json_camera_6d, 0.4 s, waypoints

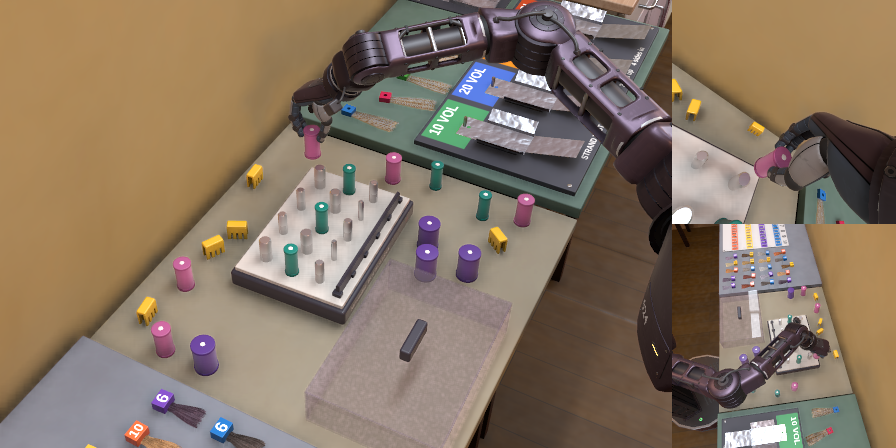R -39 -151 1453, 0 71 70, -81 -41 42, 21, tips 13 23 104, 20 56 105, 5 57 105, -8 33 50, -18 33 45. Base. Camera 1049, -1 -71 -70
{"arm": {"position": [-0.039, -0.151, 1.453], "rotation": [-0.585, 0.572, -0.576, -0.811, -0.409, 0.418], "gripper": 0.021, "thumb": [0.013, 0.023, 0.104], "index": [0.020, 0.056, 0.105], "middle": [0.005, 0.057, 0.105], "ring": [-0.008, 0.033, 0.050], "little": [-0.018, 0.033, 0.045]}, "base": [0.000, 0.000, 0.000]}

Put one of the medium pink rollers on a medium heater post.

{"arm": {"position": [-0.057, -0.108, 1.394], "rotation": [-0.584, 0.572, -0.576, -0.812, -0.406, 0.419], "gripper": 0.007, "thumb": [0.014, 0.036, 0.100], "index": [0.019, 0.049, 0.103], "middle": [0.005, 0.051, 0.103], "ring": [-0.008, 0.033, 0.048], "little": [-0.018, 0.035, 0.043]}, "base": [0.000, 0.000, 0.000]}
